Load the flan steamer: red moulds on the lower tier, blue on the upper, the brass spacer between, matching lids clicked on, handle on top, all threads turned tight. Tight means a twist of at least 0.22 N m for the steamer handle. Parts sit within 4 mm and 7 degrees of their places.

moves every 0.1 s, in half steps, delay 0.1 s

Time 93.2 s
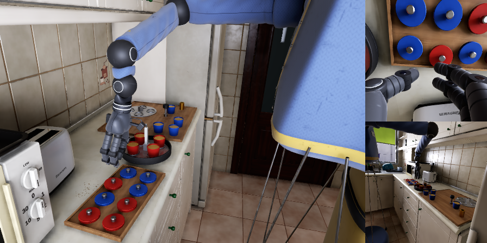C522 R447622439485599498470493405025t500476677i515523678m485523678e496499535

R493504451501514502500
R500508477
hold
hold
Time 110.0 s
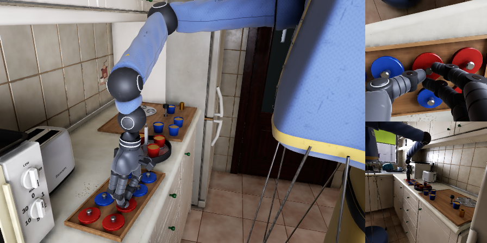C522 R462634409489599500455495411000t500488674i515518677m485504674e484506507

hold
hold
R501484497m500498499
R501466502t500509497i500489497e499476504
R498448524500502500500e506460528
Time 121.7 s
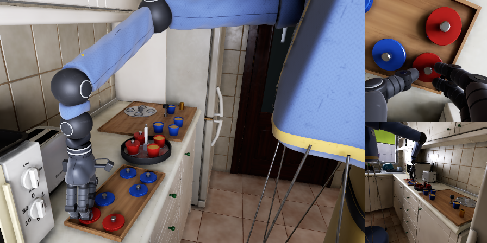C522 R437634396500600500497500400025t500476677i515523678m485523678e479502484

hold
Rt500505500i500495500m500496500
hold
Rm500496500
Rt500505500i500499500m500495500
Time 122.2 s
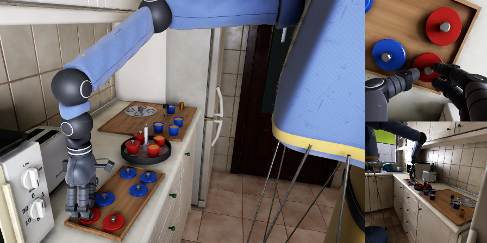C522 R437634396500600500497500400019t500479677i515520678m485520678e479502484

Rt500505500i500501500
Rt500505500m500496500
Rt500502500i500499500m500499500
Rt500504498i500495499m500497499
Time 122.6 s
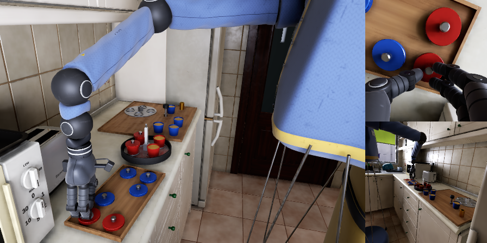C522 R437634396500600500497500400012t500484677i515521678m485515678e479502484

Rt500508496i500491497m500494497
Rt500511494i500489496m500491496
Rt500510496
Ri500490497
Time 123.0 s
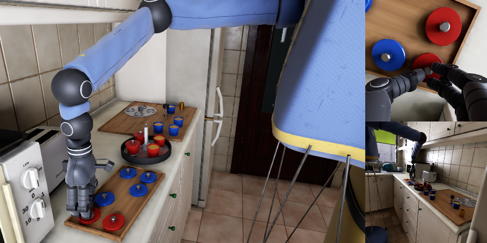C522 R437634396500600500497500400003t500488674i515518677m485508674e479503485

Rm500498500
Ri500489497
Rm500499500
R502490499t500508497m500499500
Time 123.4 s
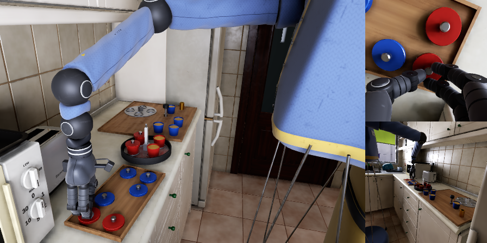C522 R437634396500600500497500400001t500488675i515518678m485506674e479503485

R502474499
R507458514500504500500
R517448541500508500500t500509497i500487496m500499500e505468549
R527450571500514500500e513466580
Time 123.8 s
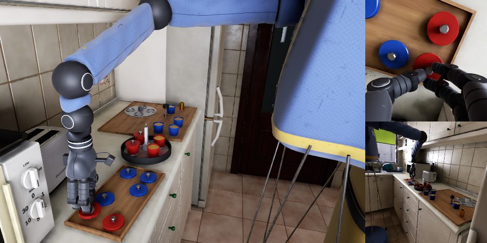C522 R438627400500600500495500400000t500489675i515518678m485505674e479498490

R536462591499522498500e523476600
R540476602499526498500t500509496i500486495m500498500e526490605
R542486606499526498500e531496606
R541486604500524500500
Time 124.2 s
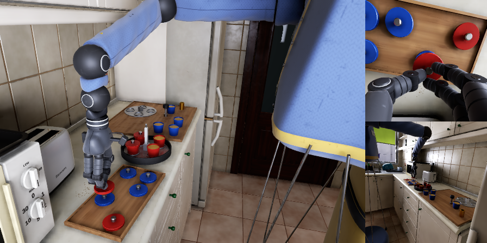C522 R447621423500600499476499403000t500489675i515518678m485504675e485494512

R538484603500524500500
R540490602501524497500
R540488602501524497500e548492595
R540486601501524497500
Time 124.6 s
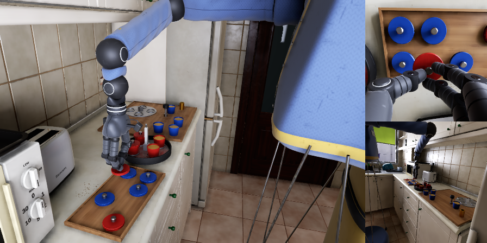C522 R454619442500600499462499408000t500489675i515518678m485504675e494492534

R540486601502524499500
R540486601502524499500
R540486602502524499500
R540486601499524498500e566486585
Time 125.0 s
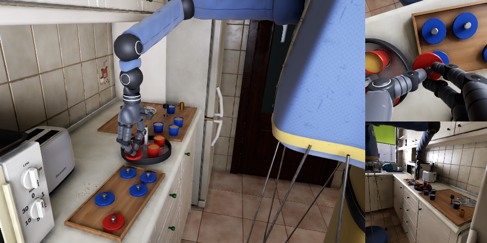C522 R463616467499600500444500417000t500489675i515518678m485504675e507491553

R537488593499522498500t500508497e566484579
R528490575500518500500
R521494552502514499500
R512496528
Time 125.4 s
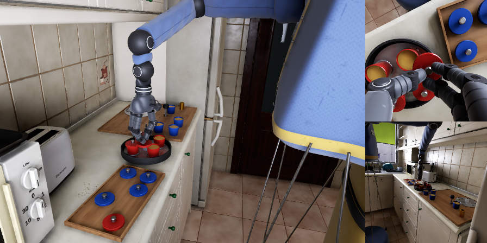C522 R468615480499600499435499424000t500489676i515518678m485504675e519489566

Rt500507497i500488496m500501500
hold
Rt500506498m500502501
hold
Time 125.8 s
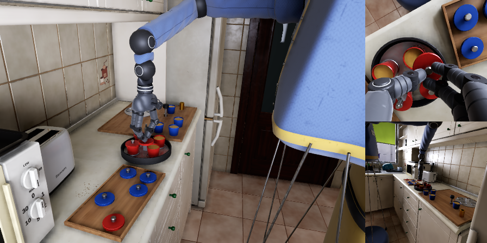C522 R468615482500600500434500425000t500489676i515518678m485505675e520489567

R510498503t500507497
R520498510500502500500t500507497i500489496
R529506515t500505498i500490497
R534518518i500491497m500502500
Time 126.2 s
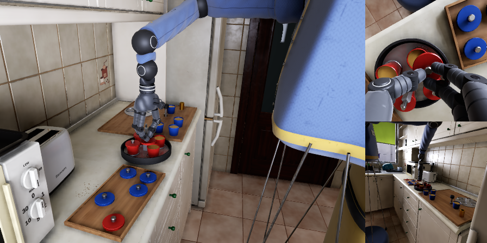C522 R473616485500600500434500425001t500488676i515518679m485506676e523489570

R531526515502500499500t500504498m500502501e515514514
R515528507
R504524499
R501520497t500506498i500490497m500499500
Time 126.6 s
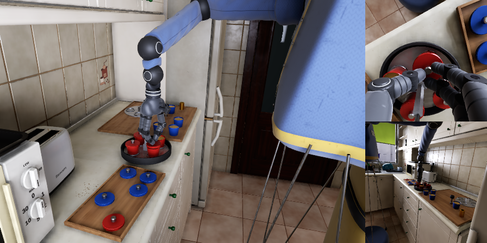C522 R475621486500600500434500425003t500488676i515518678m485508676e524492571

R501514497i500490496
Rt500507497i500489496m500498499
hold
Ri500490497
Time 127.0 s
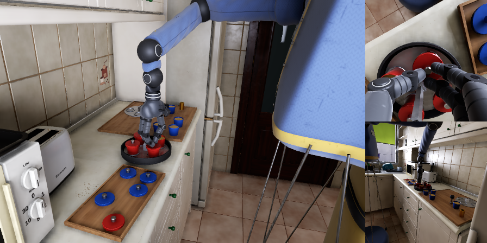C522 R475623486500600500434500425001t500488676i515517678m485506676e525493571

hold
R503506497t500508497i500489497m500499500
R503510497i500488496m500498499
R504516499
R504522499m500499500
R504526499t500509496i500489497
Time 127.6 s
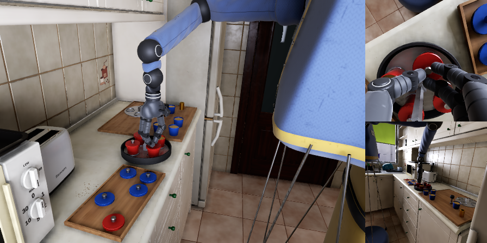C522 R475623486500600500434500425000t500488676i515518678m485505675e525494571

R502528499t500511496i500488497m500499500
R502530499t500512495i500487497m500498499
R502532499
hold
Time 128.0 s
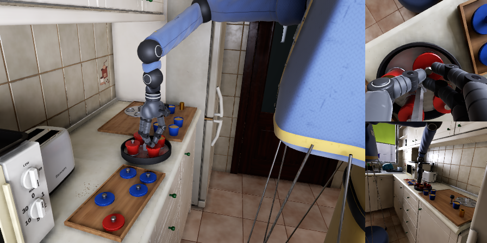C522 R475623486500600499434500425000t500488675i515518677m485504675e525494571

hold
R504526499
R504518499
R503510497
R503504497
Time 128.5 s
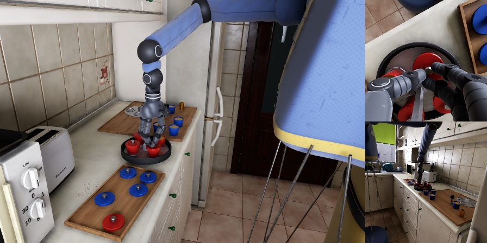C522 R475623486500600499434500425000t500489675i515518677m485504675e525494572

R503500497e497498497
Ri500487496e497498497
hold
Rt500510496i500487496
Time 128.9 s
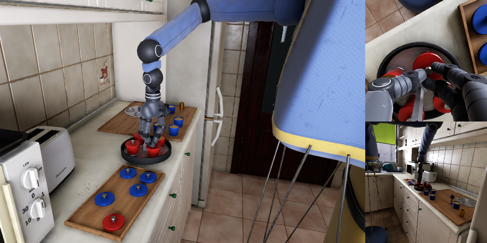C522 R475623487500600500434500425000t500489676i515518678m485504675e525494571

Ri500488496m500500499
hold
Rt500508497i500489497m500501501
Rt500504498i500494498m500500501
Rt500500499i500499500m500499500
Rt500499500i500501500m500501500
Rt500497500i500503500m500503500
Rt500496500i500505500m500505500
R501500497t500490500i500509500m500512501
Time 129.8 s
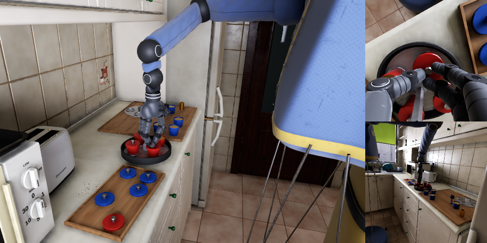C522 R475623486500600500434500425005t500486676i515519677m485506675e525494571

R501500497t500488501i500511501m500514502
Rt500487501i500511501m500513503
Rt500490501i500509501
Rm500504501
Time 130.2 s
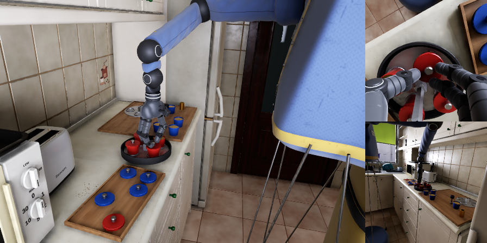C522 R475623487500600500434500425029t500473676i515528678m485520677e525494571

Rt500501500m500503501
Rt500504500i500503501m500503501
R503492497t500505500i500502501m500503501
R502478495i500500501
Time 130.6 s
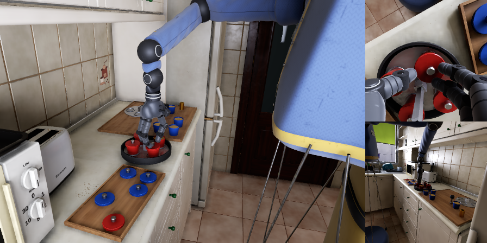C522 R475623487500600500434500425030t500473677i515531678m485521678e525493571

R498464482500498500500i500495500m500501500
R491454457500494500500e476474479
R485462429500486500500i500494500e456478458
R481480403500478500500t500502500i500498500m500499500e436492440
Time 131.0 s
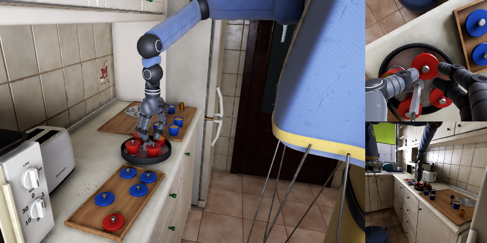C522 R474615479500600500437500422027t500476677i515527678m485523678e520488567

R481502392502474499500t500499500i500496500m500499500e427510426
R479506391500474500500t500499500m500500501e430514421
R479512393500476500500t500499500m500501500e435516419
R479508393500476500500
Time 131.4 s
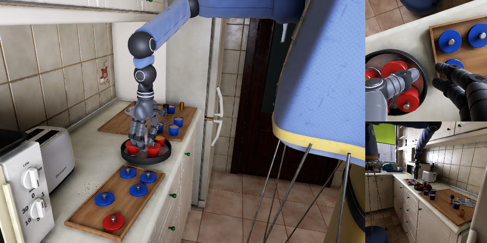C522 R469617457500600501453501412026t500475677i515523678m485523679e505490549

R481510392500476500500
R481510392498476501500e445512411
R480510390498476501500e448510408
R479510391498474501500
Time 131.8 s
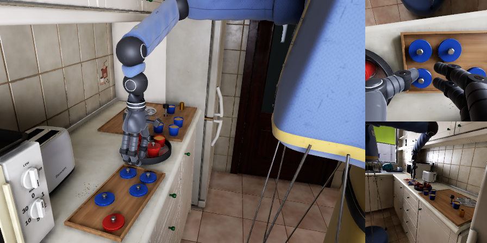C522 R466619438501600501467501406026t500475677i515523678m485523678e492492530

R479510393500474500500
R479510393501476502500
R481510392499478503500
R481510392499476503500e470510402
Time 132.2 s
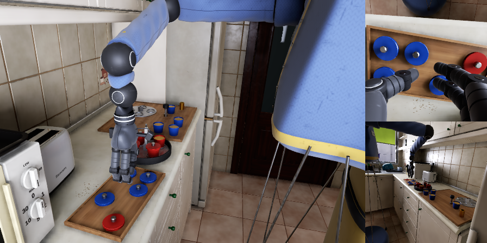C522 R461622413501600501486501401026t500475677i515523678m485524678e484496509

R481510397500476500500e473508399
R481510403500478500500e478506406
R487510422498482501500
R491502446499488503500
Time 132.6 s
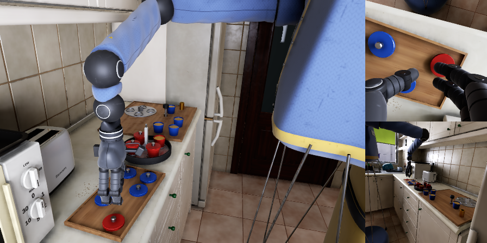C522 R457625395501600501501501400026t500475677i515523678m485524678e479497490

R494496470499494503500m500499500
hold
hold
R503498501500500500500
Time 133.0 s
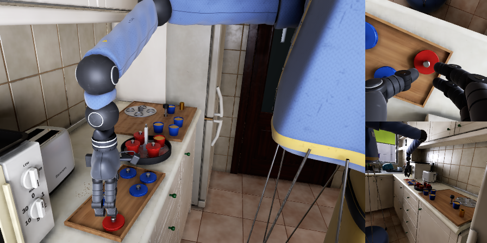C522 R456625389500600500505500400025t500475677i515523678m485523678e479497486

hold
R501504497
R502516499
R502530499500498500500
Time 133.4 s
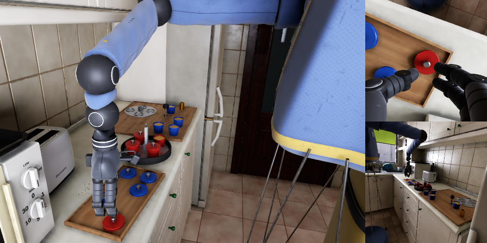C522 R456625389500600500505500400025t500475677i515523678m485523678e479498486

R502538499
R502536499
R502528499
R502516499
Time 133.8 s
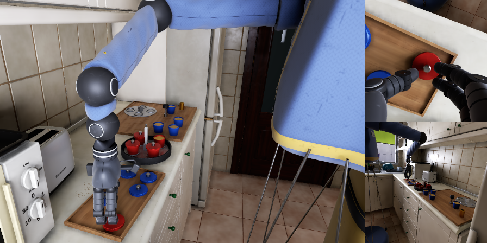C522 R456633390501600500506500400025t500475677i515523678m485523678e479504485

hold
hold
hold
Rt500504500i500496500m500496500
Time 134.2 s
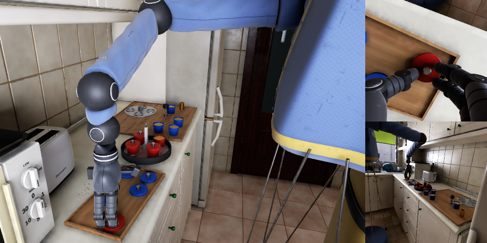C522 R456634390500600500506500400025t500475677i515523678m485523678e479504485

Rt500505500i500495500m500495500
Rm500495500
Rt500505500i500494500m500495500
Rt500505500i500494500m500495500
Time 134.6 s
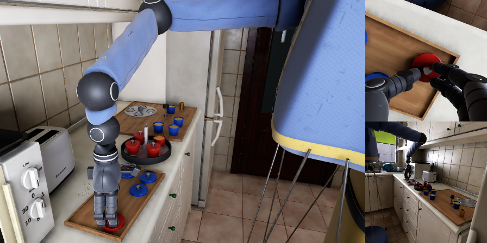C522 R456634390500600500506500400016t500480677i515518678m485517678e479504485

Rt500505500i500494500m500495500
Rt500506500
Rt500504498i500496498m500498499
Rt500508496i500493497m500495497
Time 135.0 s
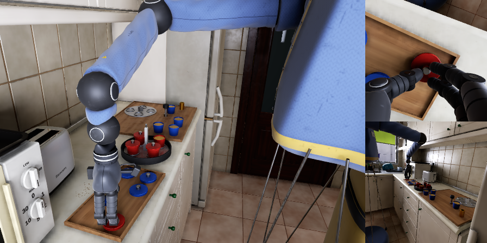C522 R456634390500600500506500400008t500484677i515516679m485513678e479504485

Rt500512494i500489495m500492496
Rt500511495
Rt500511495i500489496m500495498
hold
